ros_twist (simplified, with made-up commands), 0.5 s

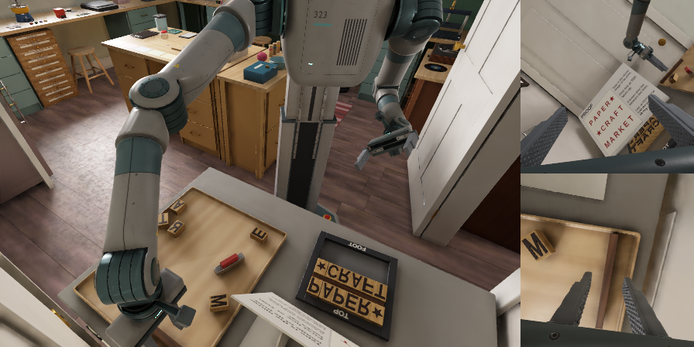R 766 -403 897, -1 1 -100, 86 -51 -1, 49. L 361 128 1059, 83 -54 15, -32 -67 -67, 128. Base. Camera 968 -223 1530, -75 1 -66, 0 100 2

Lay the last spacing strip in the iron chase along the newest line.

right_twist: {linear: {x: 0.000, y: 0.001, z: 0.001}, angular: {x: 0.00, y: 0.00, z: 0.00}}
right_gripper: {position: 0.049}
left_twist: {linear: {x: -0.001, y: 0.000, z: 0.000}, angular: {x: 0.00, y: 0.00, z: 0.00}}
left_gripper: {position: 0.128}
cmd_vel: {linear: {x: 0.000, y: 0.000}, angular: {z: 0.000}}
